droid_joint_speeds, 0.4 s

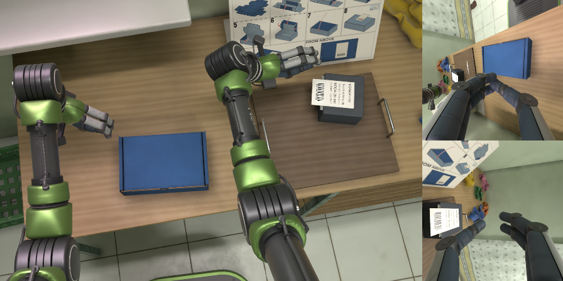R joints -5 32 55 -40 -86 91, 679 -379 266, 12 -98 -17, 2 -17 98, 24, tips 0 -21 145, 12 20 147, -12 20 147. L joints -2 25 84 -1 -112 -104, 572 116 259, -22 -61 -76, 17 75 -64, 0, tips 0 4 144, 12 -2 145, -12 -2 146. Torso joints 769. Base. Camera 212 -87 1354, 27 -3 -96, -12 -99 0

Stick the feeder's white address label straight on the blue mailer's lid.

[0.00, 0.00, 0.00, 0.00, 0.00, 0.00, 0.81, 0.000, 0.000, 0.000, 0.000, 0.000, 0.000, 0.000, 0.000, 0.000, 0.00, 0.00, 0.00, 0.00, 0.01, 0.00, 1.00, 0.000, 0.012, 0.005, 0.000, -0.010, 0.005, 0.000, -0.010, 0.005, -0.090, 0.000, 0.000, 0.000]
